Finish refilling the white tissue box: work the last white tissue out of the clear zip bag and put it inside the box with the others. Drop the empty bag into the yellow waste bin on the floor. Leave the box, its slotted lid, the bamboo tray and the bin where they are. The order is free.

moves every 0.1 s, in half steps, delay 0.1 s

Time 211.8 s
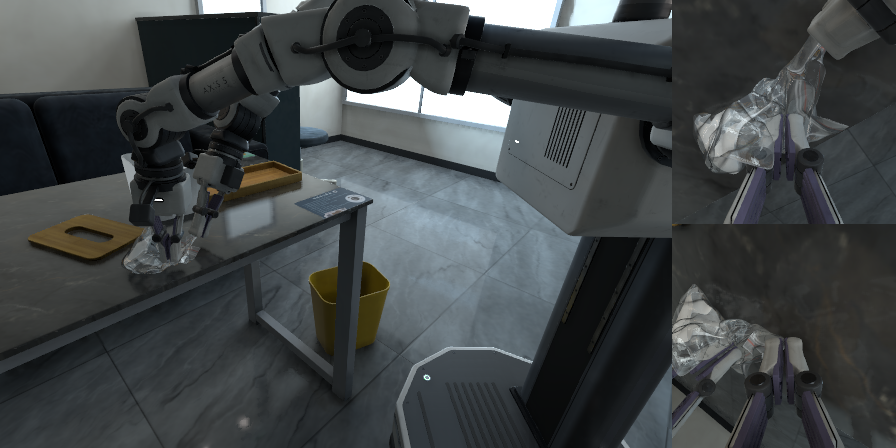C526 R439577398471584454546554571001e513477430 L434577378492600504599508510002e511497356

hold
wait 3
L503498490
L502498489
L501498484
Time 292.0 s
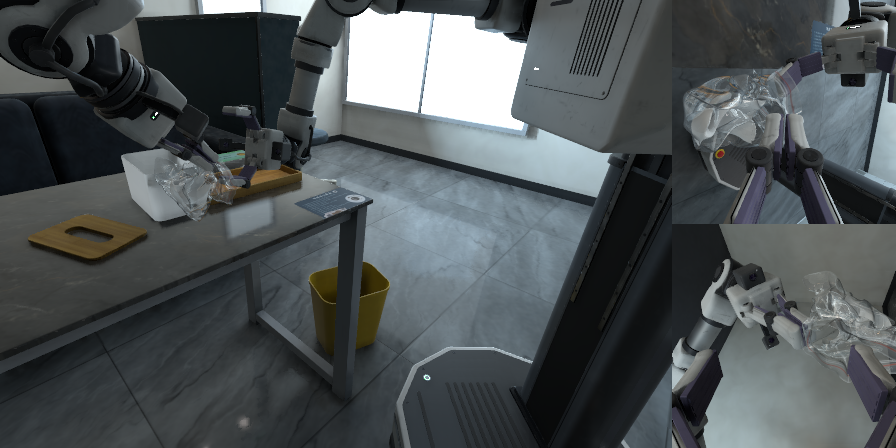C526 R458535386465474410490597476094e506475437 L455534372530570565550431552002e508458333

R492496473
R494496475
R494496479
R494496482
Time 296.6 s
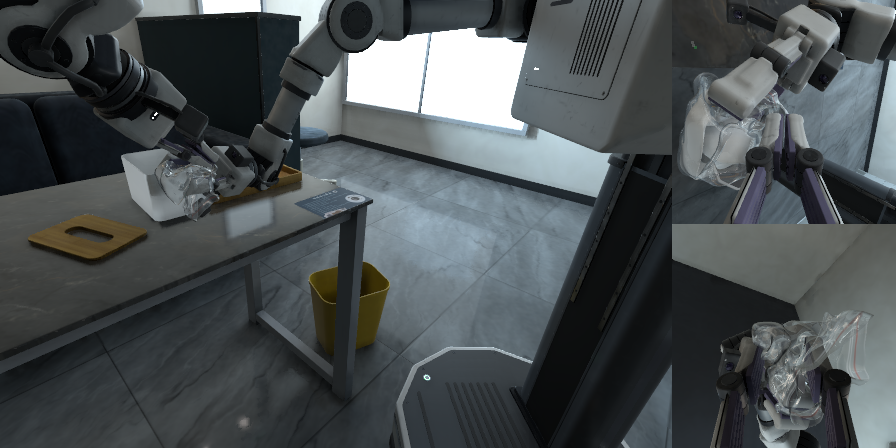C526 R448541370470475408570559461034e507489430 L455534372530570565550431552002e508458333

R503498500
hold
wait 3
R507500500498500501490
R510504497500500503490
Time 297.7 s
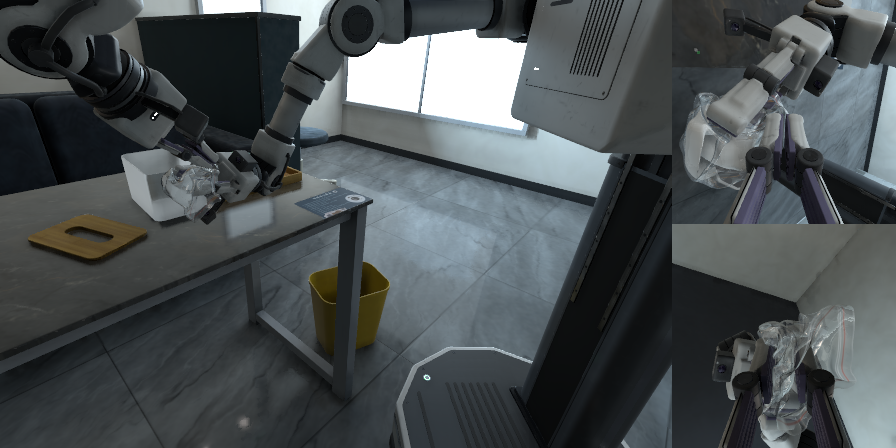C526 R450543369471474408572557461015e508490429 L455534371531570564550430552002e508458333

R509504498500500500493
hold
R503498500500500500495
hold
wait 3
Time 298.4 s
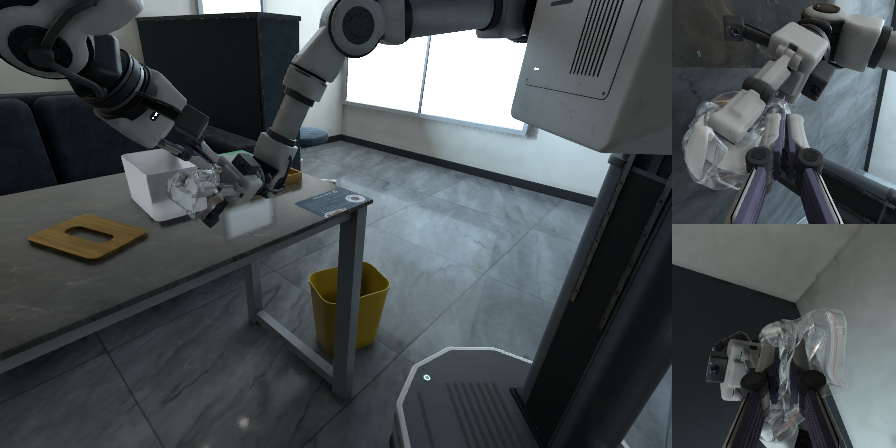C526 R451544368471474408572557461006e508490429 L455534372531570564550431552002e508458333

hold
hold
hold
hold
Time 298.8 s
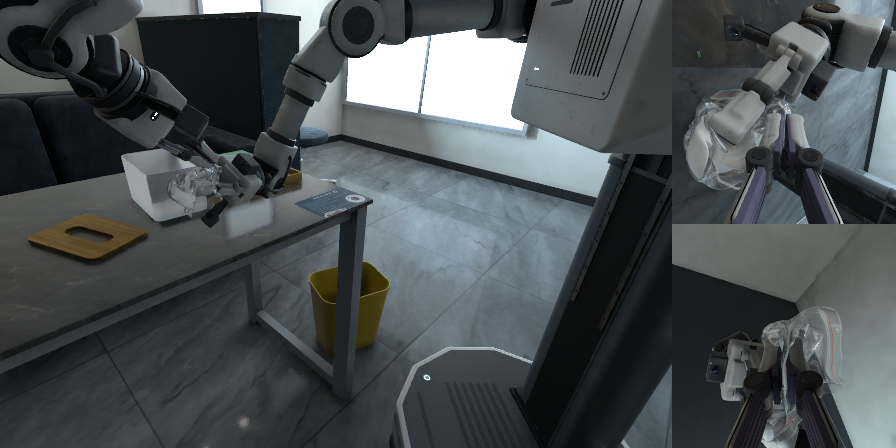C526 R451544368471474408572557461002e508490429 L455534371531570564550431552002e508458333

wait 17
L503496498494500505500
L501494494486498508500
L501492494483496510500
L502490493484496512500
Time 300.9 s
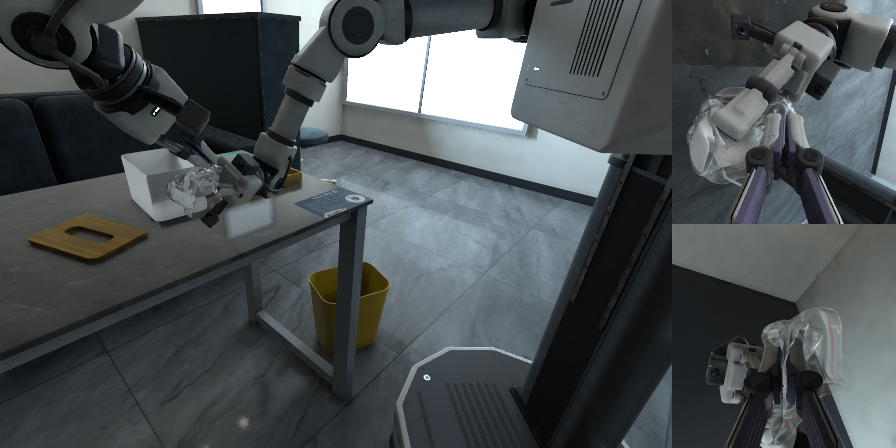C526 R451544368471474408572557461002e508490429 L455534371528575561551435556002e509455334

L501492492484498512500
L501492492483498510500
L500492493483498510500
L501492492484498512500
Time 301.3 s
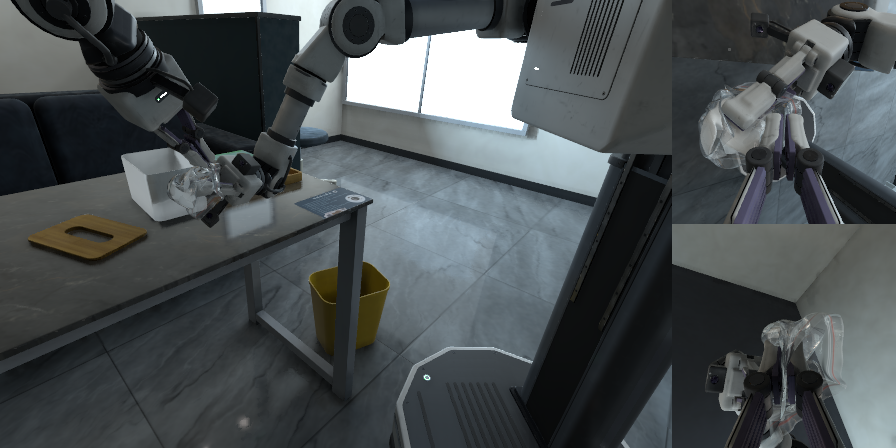C526 R451544368471474408572557461002e508490429 L454533369520583551555447565002e512447337

L501492492486498511500
L501492492487498510500
L500492493489496508500
L500492493489496508500
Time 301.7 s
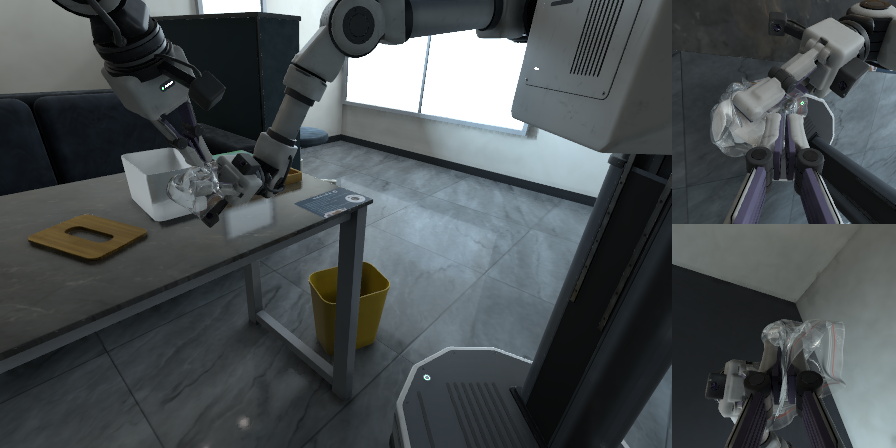C526 R451543368471474408572557461002e508490429 L454532367513589544557457570002e514442339

L500492493487498510500
L501494492486498508500
L501494492488498507500
L502494493489498508500
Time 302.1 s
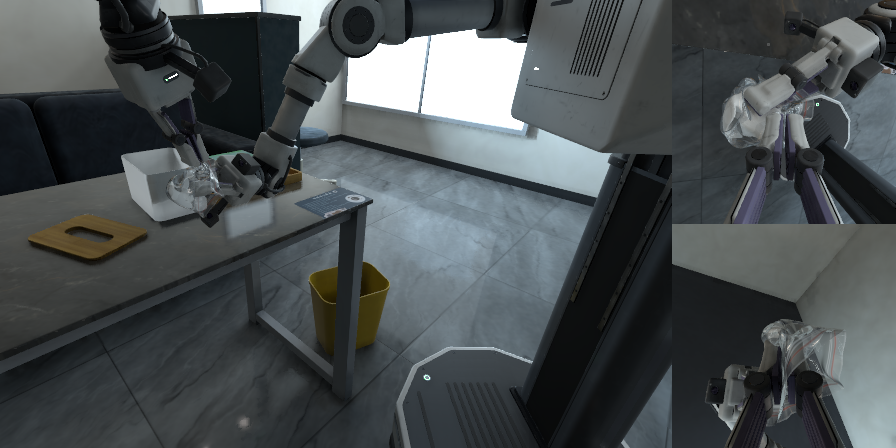C526 R451543368471474408572557461002e508490429 L454531366508593537558466574002e517438341

L501494494
hold
hold
hold
hold
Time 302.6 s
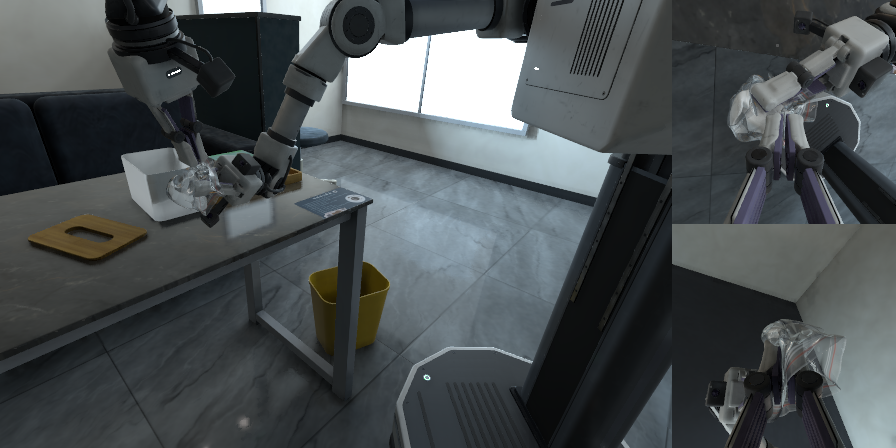C526 R451544368471474408572557461002e508490429 L454531365506594534558469575002e517436342

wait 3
L500498497
L500496493
L499496488
L499494488
L499496488
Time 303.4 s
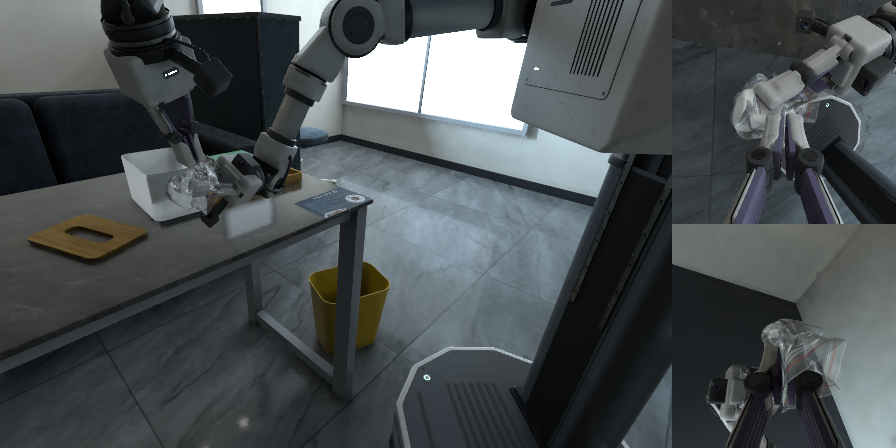C526 R451543368471474408572557461002e508490429 L453531364506594534558469575002e517437341

L497496490
L497496490498498501500
L497494490
L499494488
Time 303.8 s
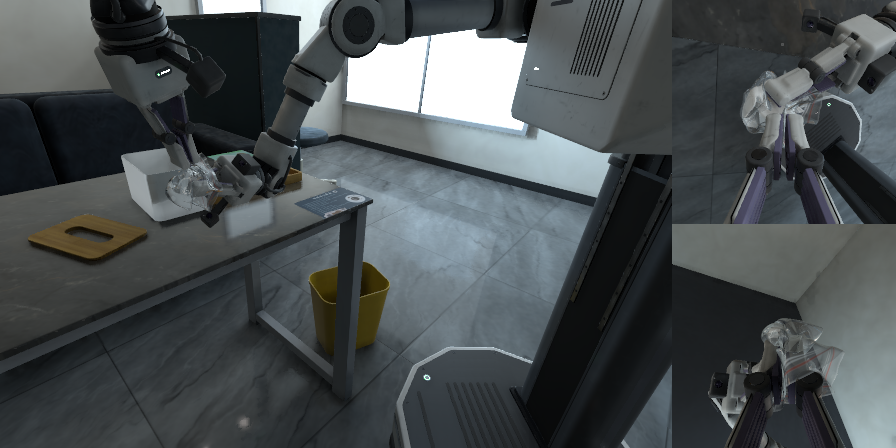C526 R451544368471474408572557461002e508490429 L452531362505594534558470576002e517437339

L499494488
L499494488
L498494491
L500496493
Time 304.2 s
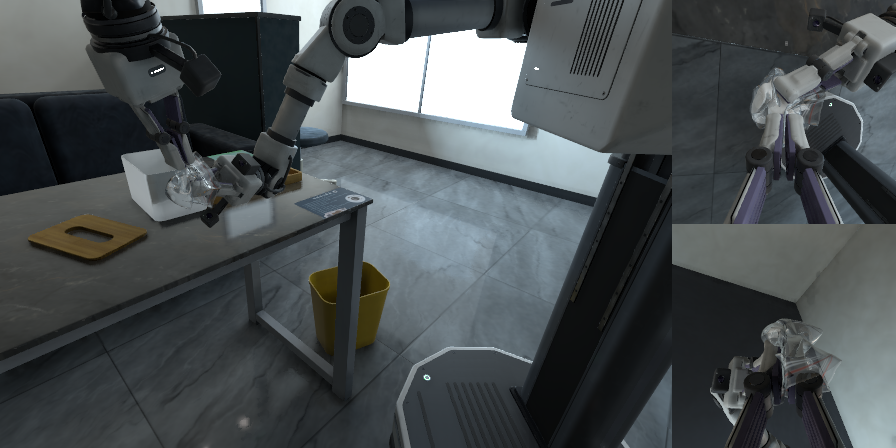C526 R451543368471474408572557461002e508490429 L451530360505594534558470576002e517437338

hold
L502496499
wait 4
L502496496
L500496493
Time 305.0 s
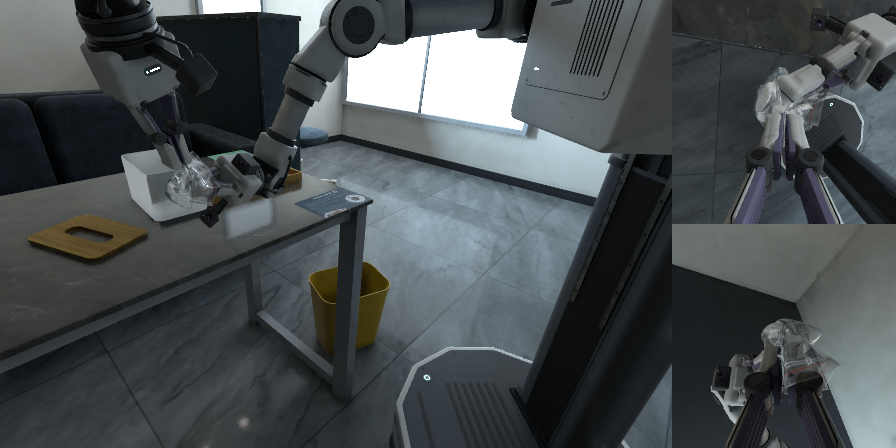C526 R451543368471474408572557461002e508490429 L451530359505594534558470576002e516437337

L497496490
L497496490
L497494490
L496494488498500501500
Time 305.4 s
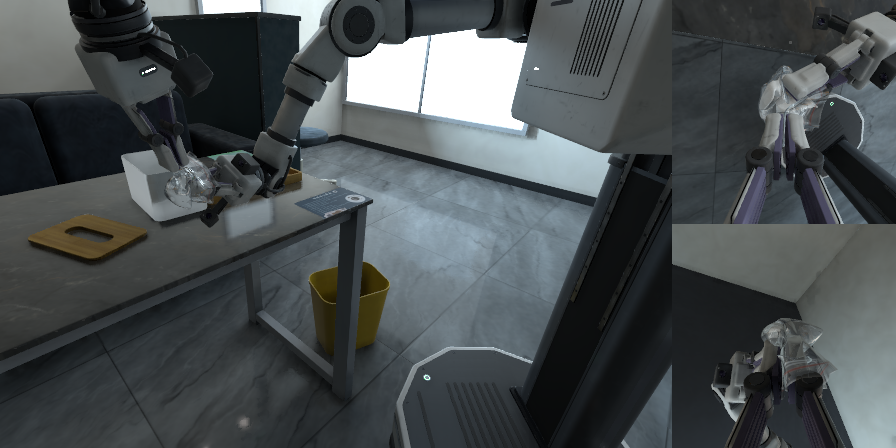C526 R451543368471474408572557461002e508490428 L450530357505594534558469576002e516438336

L496494488
L496494488
L496494488
L497494490498500501500
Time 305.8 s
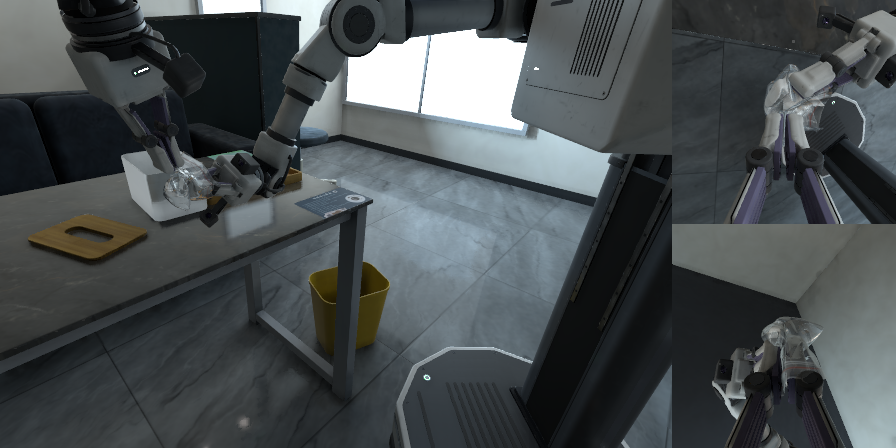C526 R451543367471475408572557461002e508490428 L449530355506594534558470576002e515439334

L498494491
hold
hold
hold
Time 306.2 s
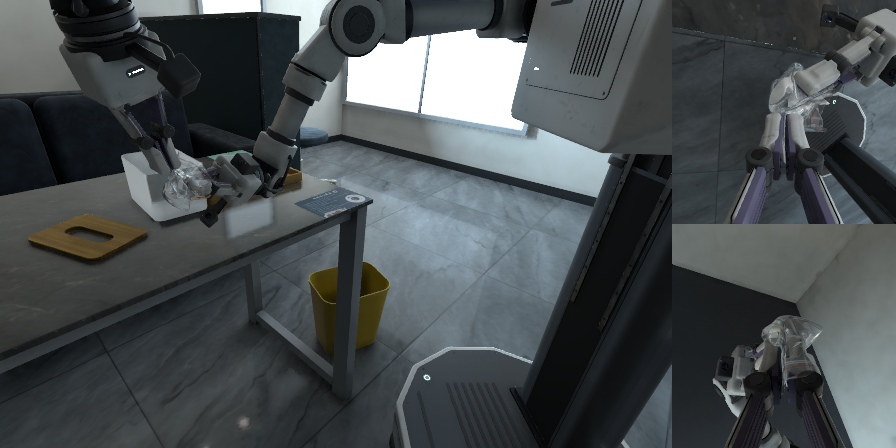C526 R451543367471474408572557461002e508490428 L449530355506594533558470576002e515439334

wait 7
L498492494
L497492490
L495492486
L495492486
L495492486
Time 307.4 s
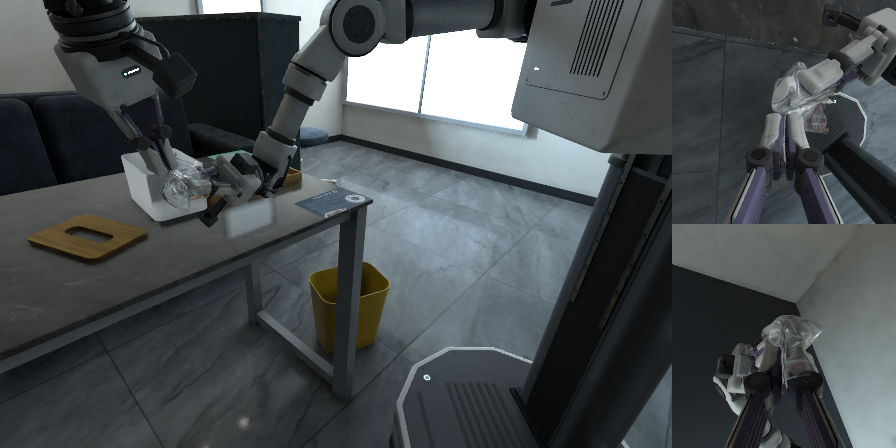C526 R450543367471475408572557461002e508490428 L448530353506594534558469575002e515440333

L494492485
L494492485
L494490485
L494490485
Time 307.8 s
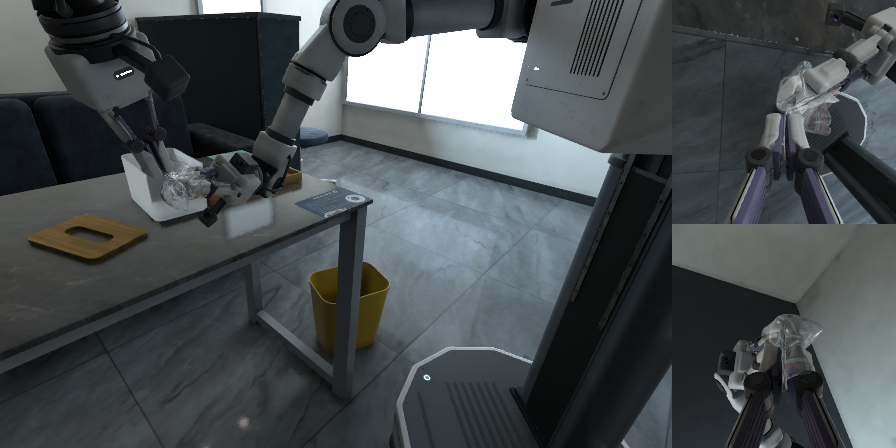C526 R450543367471475408572557461002e508490428 L448530352506594534558469575002e514440332

L492490483498498504500
L492490483
L491488482
hold
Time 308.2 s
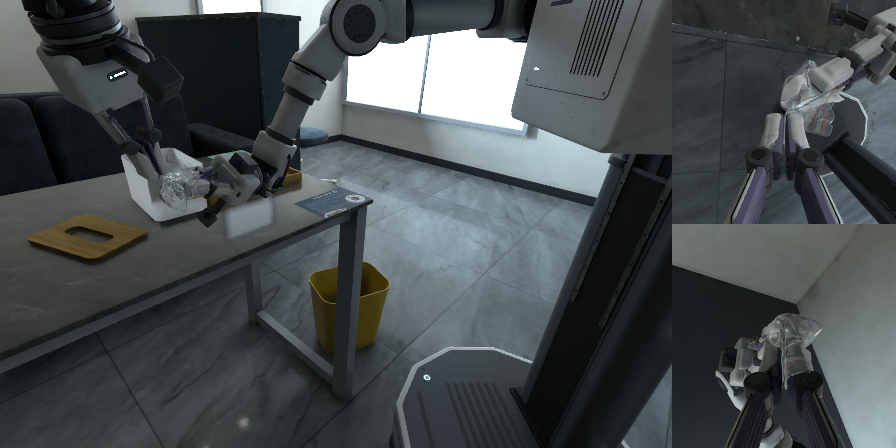C526 R450543366470475408572557461002e508490428 L447531350506594534558469575002e514441331

hold
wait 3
L494490485501498502500
L491490482504498499500
L488490481508500497500
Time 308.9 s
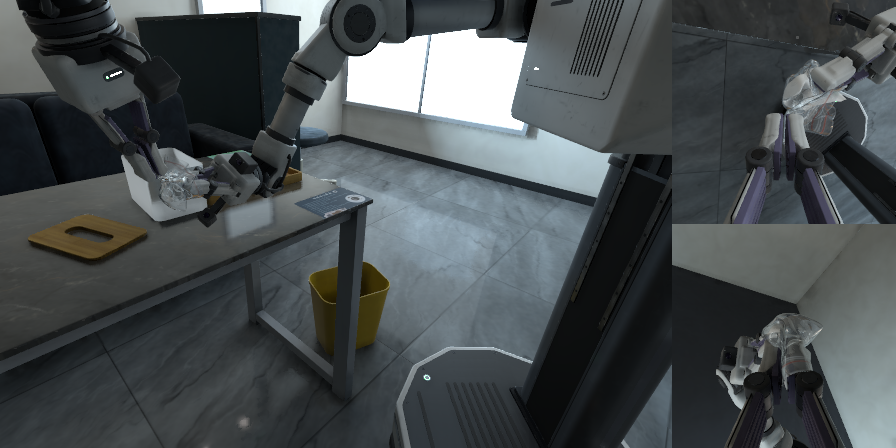C526 R450543366470475408572557461002e508490428 L447531350507593535558468575002e513442330

L487490480508500497500
L490490480508500497500
L493492480508500497500
L492492479506502495500
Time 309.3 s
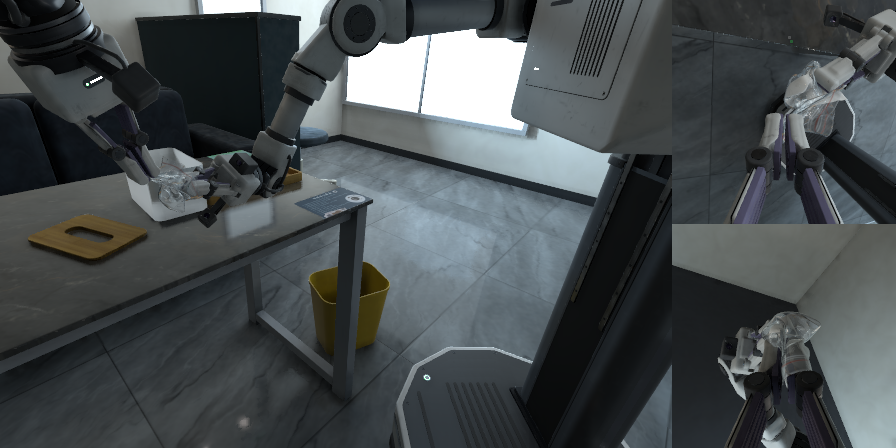C526 R450543366470475408572557461002e508490427 L445531348511590541557460572002e511447326

L490492480506502495500
L489492478506500495500
L492490479508500497500
L496490481
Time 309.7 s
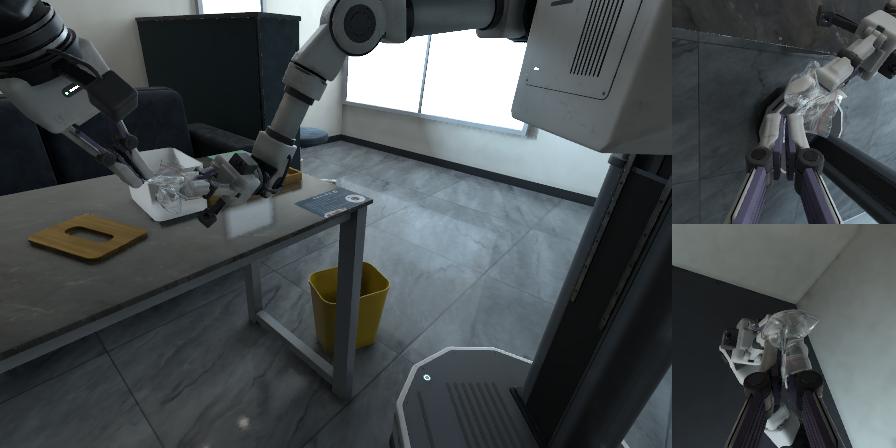C526 R450543366470475408572557461002e508490427 L444531346516587547555453568002e509454323

hold
hold
hold
hold
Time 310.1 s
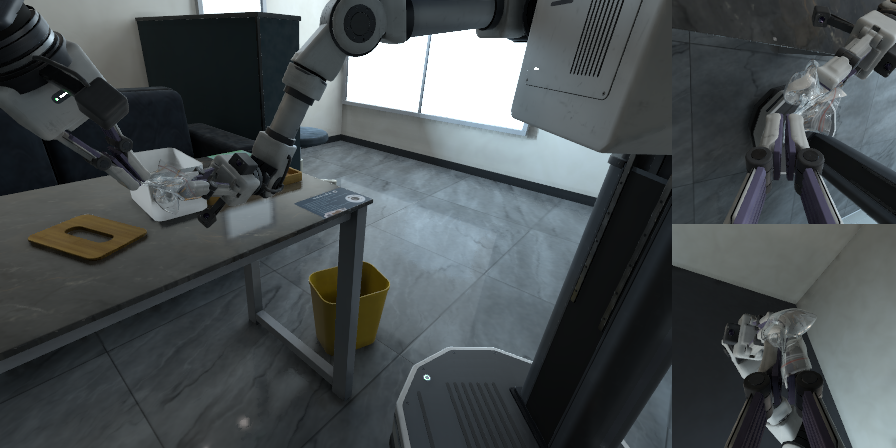C526 R450543366470475408572557461002e508490427 L444531345517585550555450567002e509456322

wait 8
L497490490
L500490493
L500492497
L502492499
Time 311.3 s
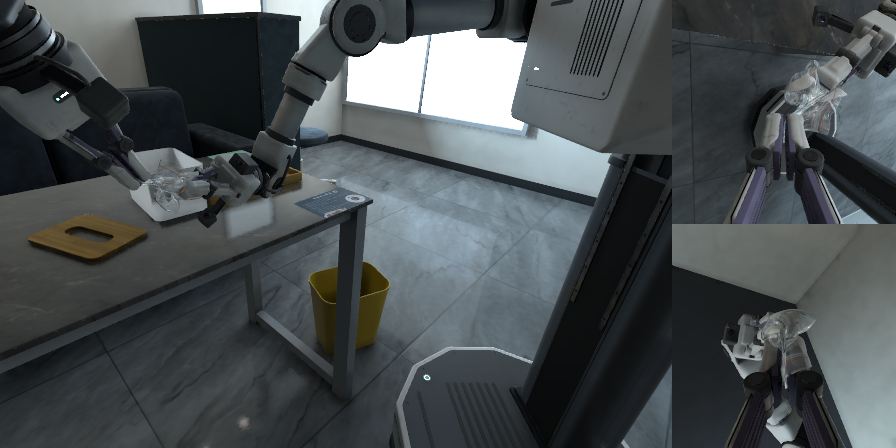C526 R450543366471475408572557461002e508490428 L444532346517585549555450567002e509456322

L501494502
L502494503
L504496505
hold
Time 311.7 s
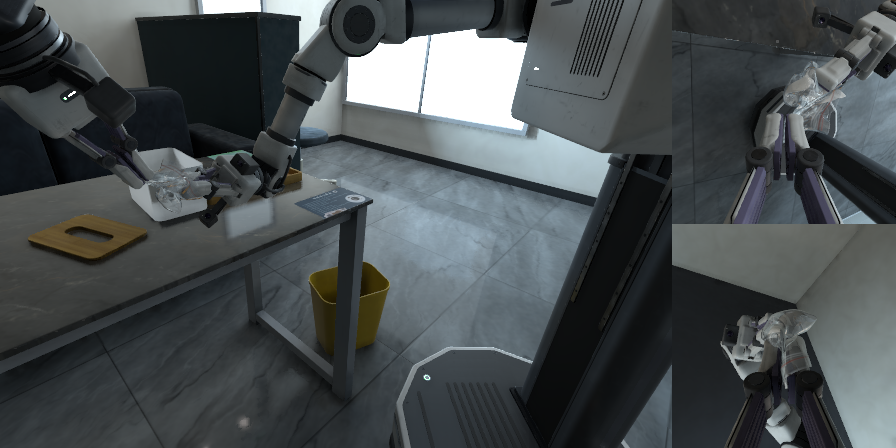C526 R451543367471475408572557461002e508490428 L444532347517586549555451567002e509455323

L503496500
hold
hold
R503498508500498500510
R503498508500500500516
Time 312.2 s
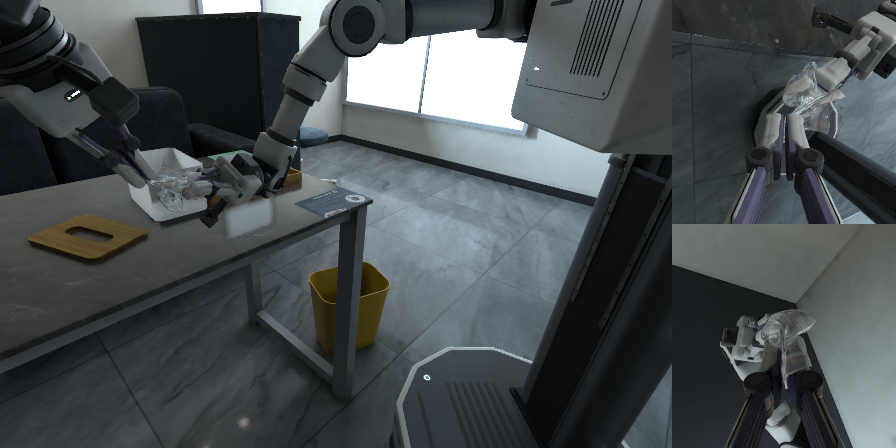C526 R451543367471475408572557462002e508490428 L444532348517586549555451567002e509455324

R502498509
R502496509
R504496512
R510498520
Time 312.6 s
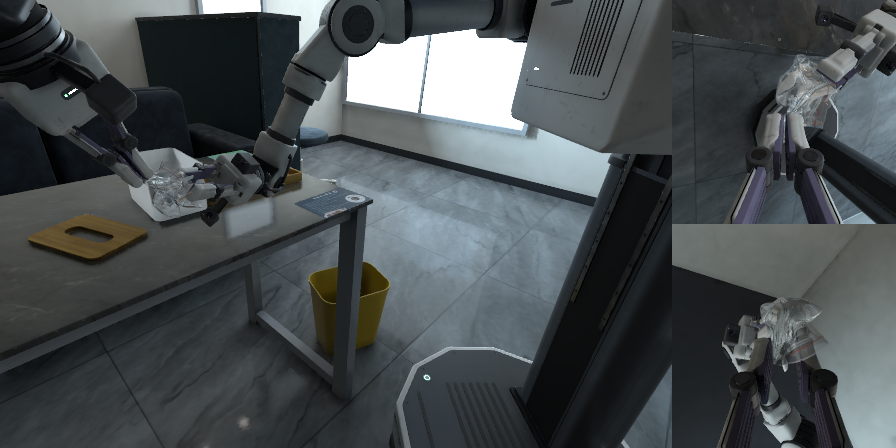C526 R451543369471475408572557461019e508490429 L444531347516586548556452568002e509454323

R514500525
R515500526
R513500528
R513502528
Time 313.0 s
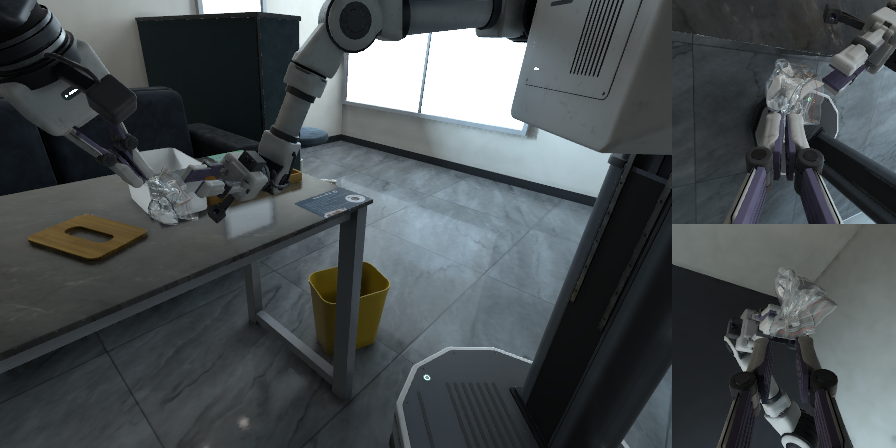C526 R453544374471475408572557461019e507488431 L444531347516586548556452568002e509454323

R513500528
R514500525498498501500
R509500516
hold
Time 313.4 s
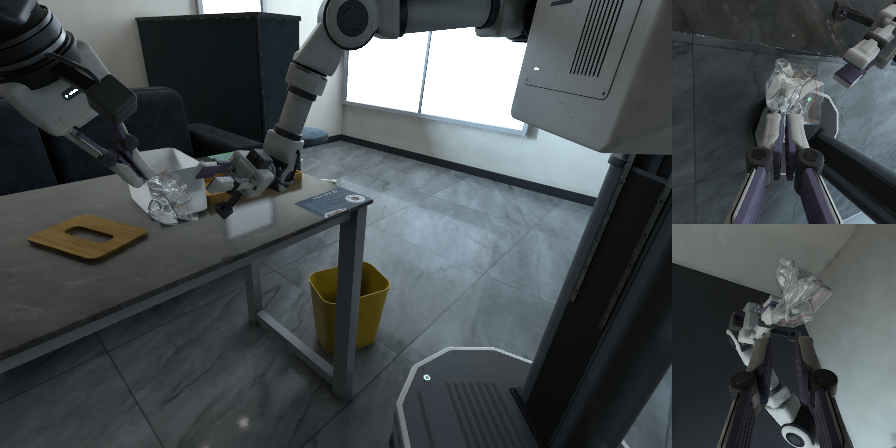C526 R455544379471474408572557461019e506488435 L444531347516586548556452568002e509454323

hold
hold
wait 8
R506494511509508496500 L506498515
R507492520520514490497 L507498530
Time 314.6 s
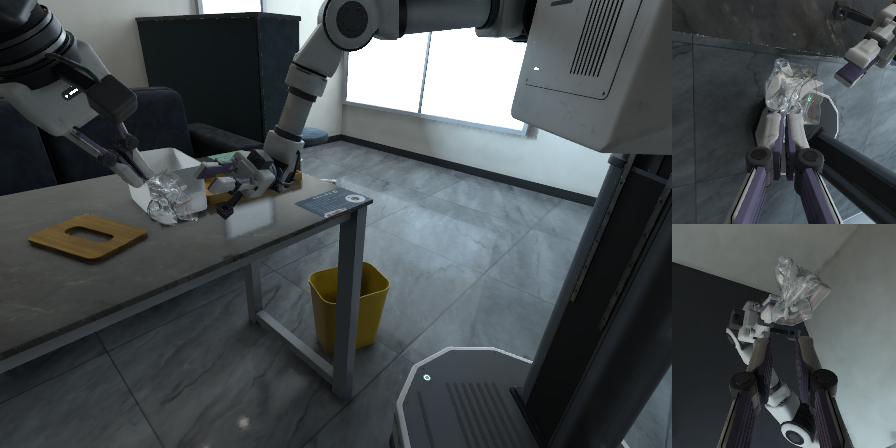C526 R455544379471474408572557461019e506488435 L444531347516586548556452568002e509454323

R509490526523518488500 L509496538
R509490526523518488500 L510496540
R508490524523520488500 L510498540
R507490522526518488500 L509498538500500500500
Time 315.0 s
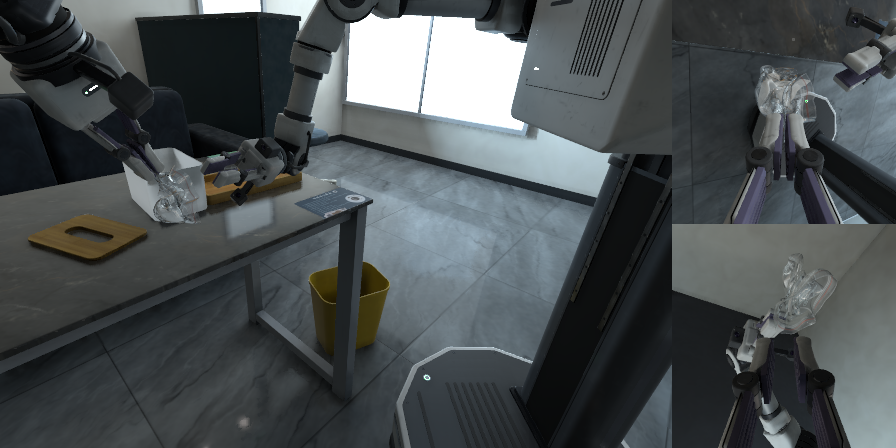C526 R456543383460489409572557461016e506475435 L445531354516586548556452568002e509453328

R507490522525518486500 L508498537
R508490524525518486500 L508498537
R508490524525518486500 L509498538
R507490522524518489497 L509498538
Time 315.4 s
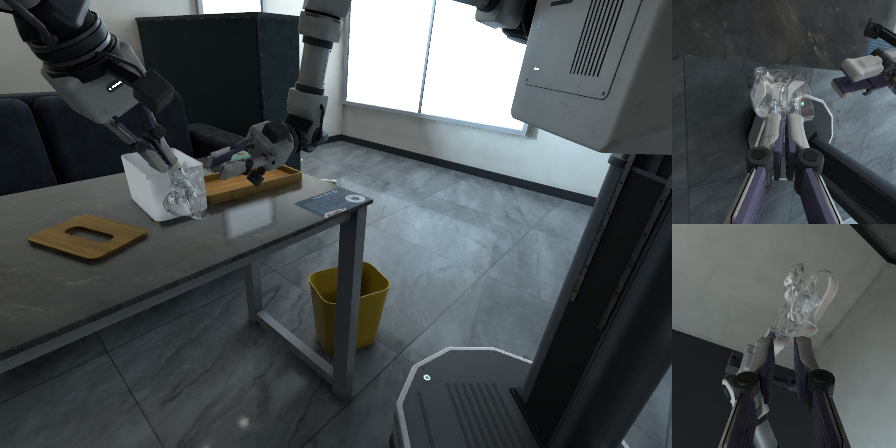C526 R457542388448509415572557461016e508461434 L446531361516586548556452568002e510452332

R507490522524518489500 L509498538
R508492521525520486500 L508498537
R508490521525520486500 L508498537
R507492520523518488500 L508496534
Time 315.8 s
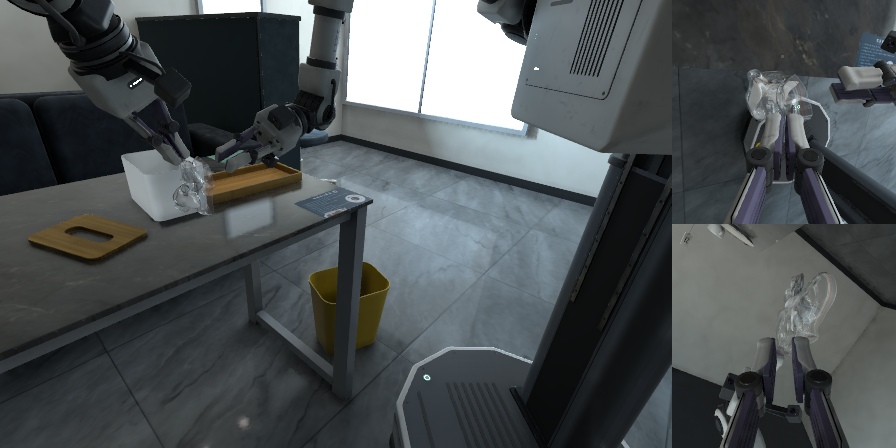C526 R458540393438529427572557462013e514446429 L447531370516586548556452568002e511452338

R504494512514512492500 L506498525
hold
R501498502
hold
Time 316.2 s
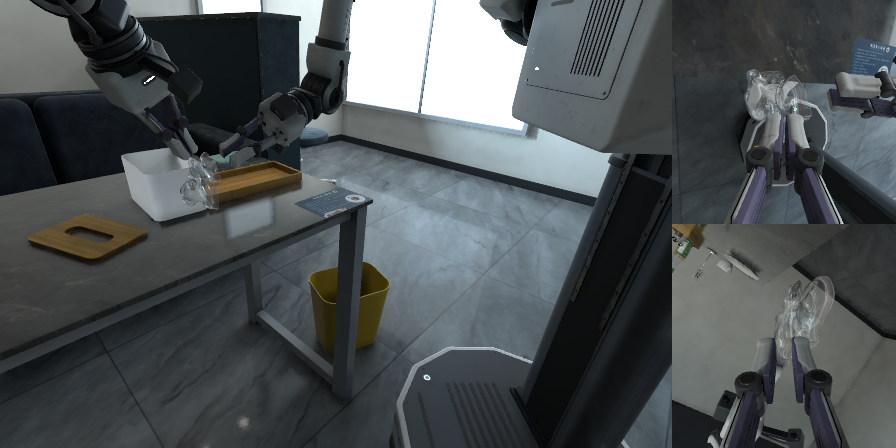C526 R459539395435538434572557461013e516443426 L447531374516586548555452568002e511452340

hold
hold
hold
hold
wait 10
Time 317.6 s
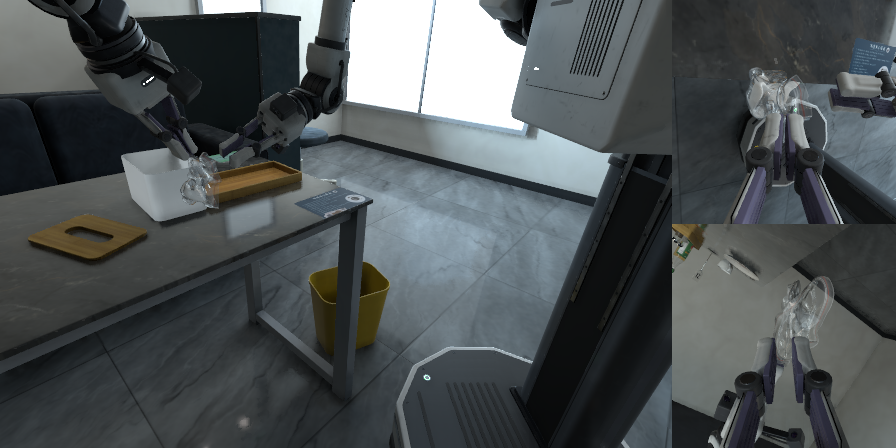C526 R459539395435538434572557461013e516443426 L447531374516586548555452568002e511452340

hold
hold
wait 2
R496510495
R491522492
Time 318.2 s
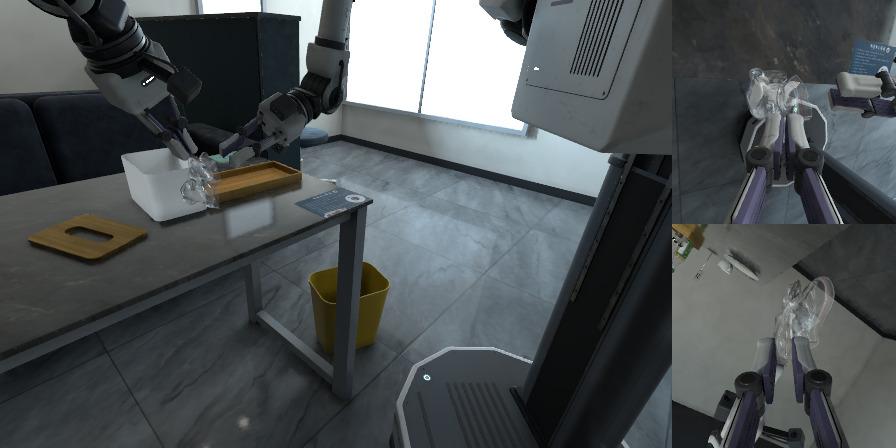C526 R459539395435538434572557461013e516443426 L447531374516586548555452568002e511452340

R489528488
R489524488
R490516487
R490510487
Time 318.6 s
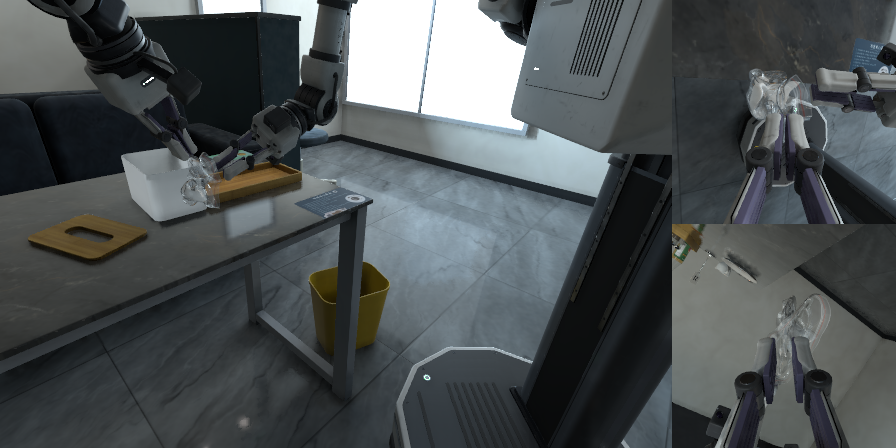C526 R456545393435538434572557461013e514448425 L447531374516586548555452568002e511452340

R490508487
R489506488
R489506488
R492506489
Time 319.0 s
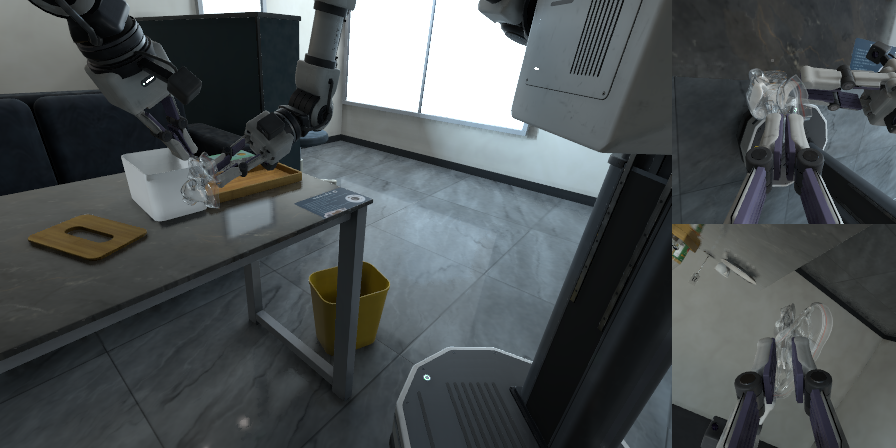C526 R453547390435538434572557461013e513451424 L447531374516586548555452568002e511452340

R494502492
hold
R503498500
R503498500500500500488
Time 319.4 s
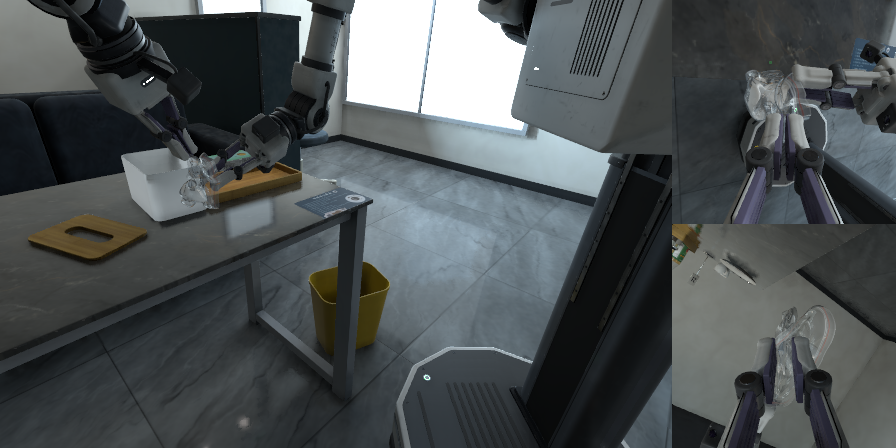C526 R452547389435538434572557461013e513452423 L447531374516586548555452568002e511452340

R503498500
hold
hold
hold
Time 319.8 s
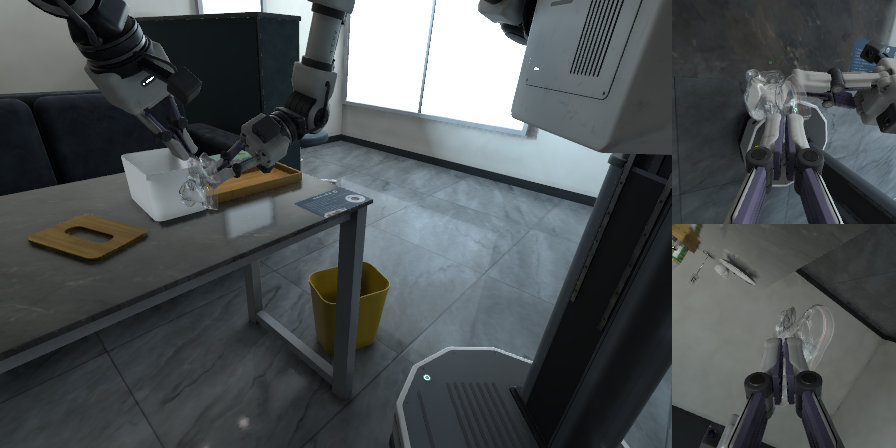C526 R452547389435538434572557461002e513452423 L447531374516586548555452568002e511452340

hold
R506496505 L503502498
R510494510 L499506496
R513492510 L498510494
R512492509 L498510494
R512492509 L498510494
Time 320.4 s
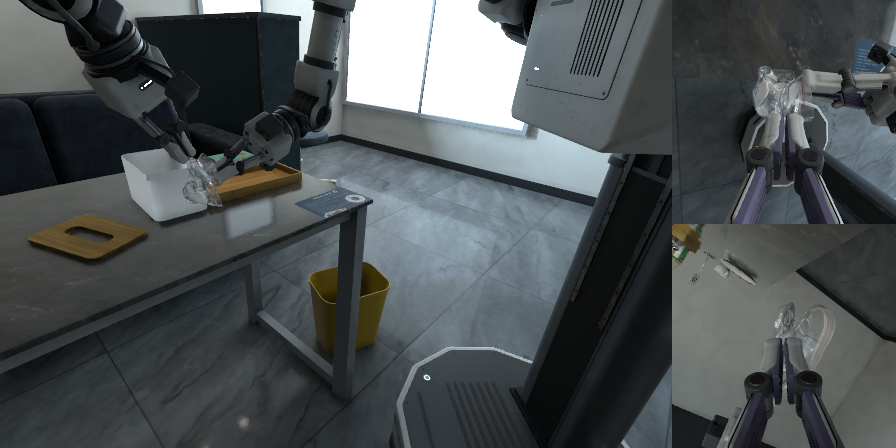C526 R454547390435538434572557461002e513451424 L447533373516586548555452568002e510453340

R513492510 L498510494
R513492510 L499510496
R513492510 L501510494
R513492510 L498510494
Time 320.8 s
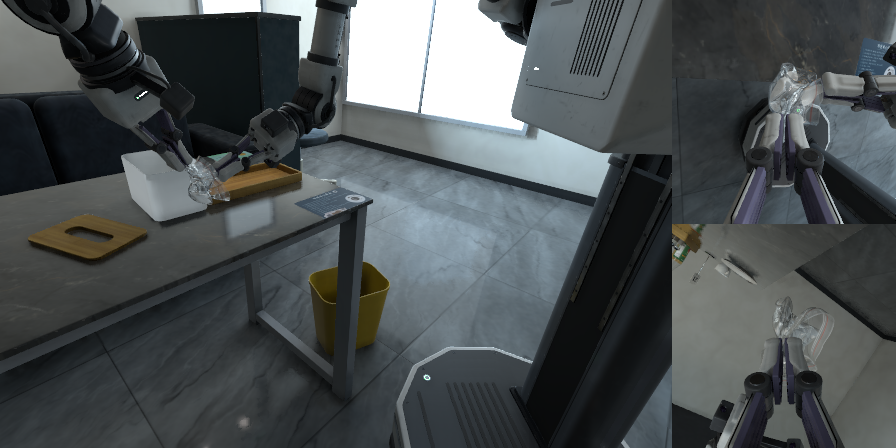C526 R456545392435538434572557461002e514449425 L446535372517586548555451568002e509456339

R513492510 L498510494
R513494510 L498510494
R513494510 L499508496
R508494507 L500504497
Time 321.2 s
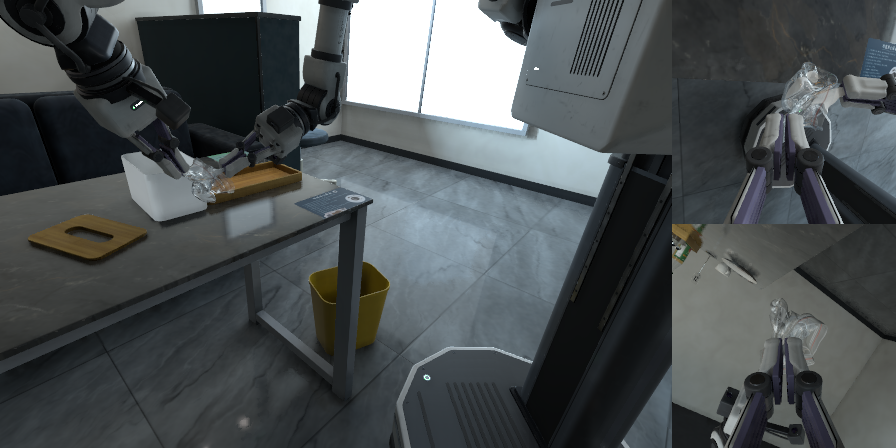C526 R458544394435538434572557461002e514447426 L445538371517586548555451568002e509459338

hold
hold
hold
hold
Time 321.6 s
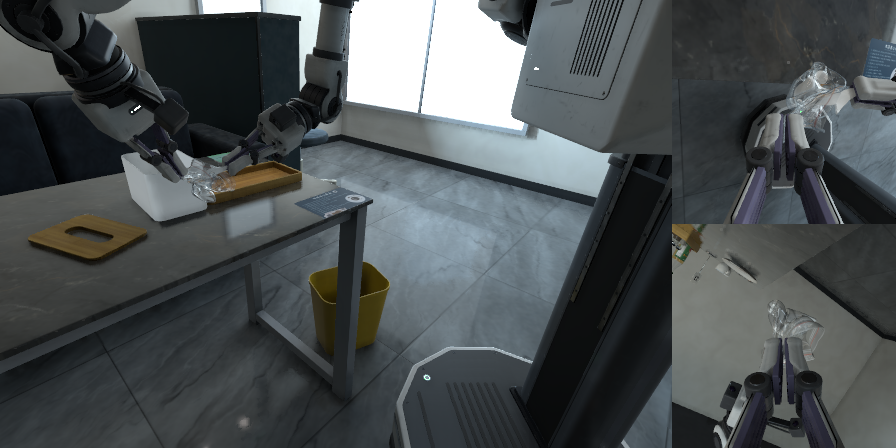C526 R459544395435538434572557461002e514447427 L444538370516586548555452568002e508460337

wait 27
R505498506 L503500498
R506496511 L502500493
R505494514 L500502490
R504494515 L500502490
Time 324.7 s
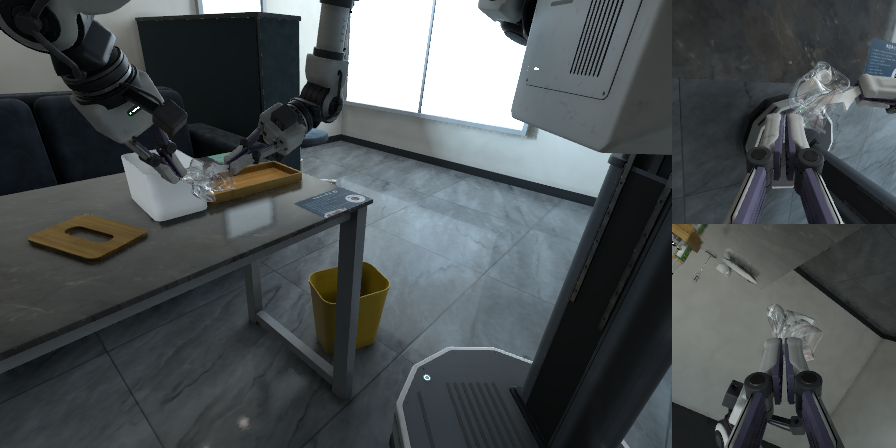C526 R459543397435538434572557462002e514446429 L444539369516586548556452568002e508460337

R505496516 L500502490
R505496516 L501500492
R506494515 L501500492
R505494514 L500500490
